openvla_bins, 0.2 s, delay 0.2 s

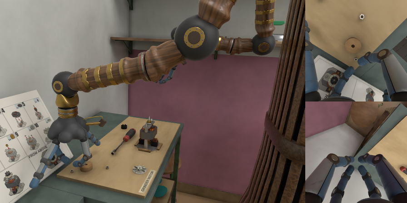R 34 -132 1295, -36 79 50, -50 28 -82, 22, tips 0 -21 178, 21 0 179, 0 21 179, -21 0 179. L -281 218 755, -4 96 27, 92 14 -37, 20, tips 0 19 163, 146 0 158, 0 -20 163, -146 0 158. Base. Camera 471, 4 -96 -27

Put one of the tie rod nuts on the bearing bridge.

128 128 128 128 128 128 29 128 128 128 128 128 128 128 128 128 128 128 128 128 136 130 128 128 128 26 128 128 128 128 128 128 128 128 128 128 128 128 128 128 128
